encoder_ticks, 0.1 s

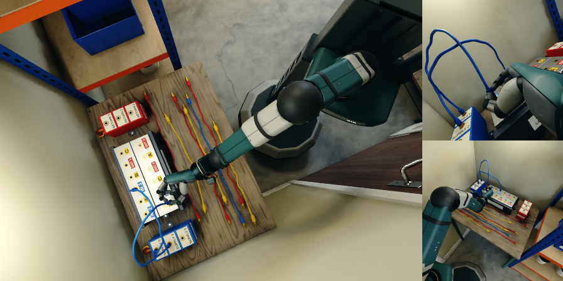R joints 33 51 100 -55 78, 686 -366 163, 98 6 -21, 9 -99 10, 2, tips 20 33 109, 19 55 109, 6 45 63. Torso joints 657. Base. Camera 522 -269 1032, -11 -6 -99, -42 91 -1
2426,2629,3186,1422,2932,2,20,33,109,19,55,109,6,45,63,657,0,0,2048

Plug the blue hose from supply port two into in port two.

2425,2701,3027,1512,2929,0,22,62,86,26,29,86,6,45,63,657,0,0,2048
